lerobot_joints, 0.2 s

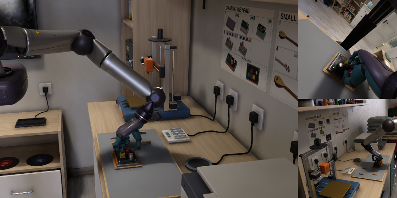R joints -30 96 -55 62 -123 -89 -29, 500 -2 825, -1 -1 -100, -100 -10 1, 13, tips 17 27 106, 18 66 106, 6 44 74, -10 40 66, -22 39 59. Torso joints 846. Base. Camera 312 -1215 1441, 21 93 -31, 98 -22 0
{"j1.pos": -29.8, "j2.pos": 96.2, "j3.pos": -55.3, "j4.pos": 62.0, "j5.pos": -123.3, "j6.pos": -88.5, "j7.pos": -29.2, "grip.pos": 13, "thumb_x.pos": 17.1, "thumb_y.pos": 27.3, "thumb_z.pos": 106.1, "index_x.pos": 17.7, "index_y.pos": 66.5, "index_z.pos": 105.6, "middle_x.pos": 5.7, "middle_y.pos": 43.9, "middle_z.pos": 73.7, "ring_x.pos": -9.8, "ring_y.pos": 40.3, "ring_z.pos": 66.1, "little_x.pos": -21.5, "little_y.pos": 39.5, "little_z.pos": 59.1, "t1.pos": 845.6, "forward.pos": 0.0, "left.pos": 0.0, "turn_left.pos": 0.0}

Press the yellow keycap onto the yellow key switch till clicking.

{"j1.pos": -30.4, "j2.pos": 95.1, "j3.pos": -55.4, "j4.pos": 63.6, "j5.pos": -123.2, "j6.pos": -88.2, "j7.pos": -30.0, "grip.pos": 33, "thumb_x.pos": 15.1, "thumb_y.pos": 14.3, "thumb_z.pos": 111.1, "index_x.pos": 14.2, "index_y.pos": 84.0, "index_z.pos": 113.1, "middle_x.pos": 5.7, "middle_y.pos": 44.0, "middle_z.pos": 73.8, "ring_x.pos": -9.8, "ring_y.pos": 40.4, "ring_z.pos": 66.1, "little_x.pos": -20.7, "little_y.pos": 39.6, "little_z.pos": 59.3, "t1.pos": 845.1, "forward.pos": 0.1, "left.pos": 0.2, "turn_left.pos": 0.0}
